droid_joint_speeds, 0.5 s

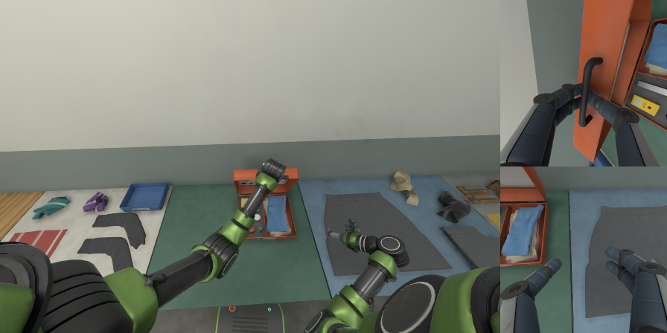R joints 49 -9 111 51 -108 33, 433 -404 237, 65 -3 -76, 8 -99 11, 65, tips 0 -42 145, 12 40 147, -12 40 147. L joints -33 27 86 -9 -101 35, 671 -62 347, 81 6 -58, -58 -5 -81, 0, tips 0 8 145, 12 -3 145, -12 -4 145. Torso joints 833. Base. Camera 114 1 1017, 67 3 -75, 4 -100 0

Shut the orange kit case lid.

[0.00, 0.00, 0.00, 0.00, 0.00, 0.00, 0.49, 0.000, 0.000, 0.000, 0.000, 0.000, 0.000, 0.000, 0.000, 0.000, -0.11, -0.20, 0.20, -0.07, 0.05, 0.09, 1.00, 0.000, 0.000, 0.000, 0.000, 0.000, 0.000, 0.000, 0.000, 0.000, 0.000, 0.000, 0.000, 0.000]
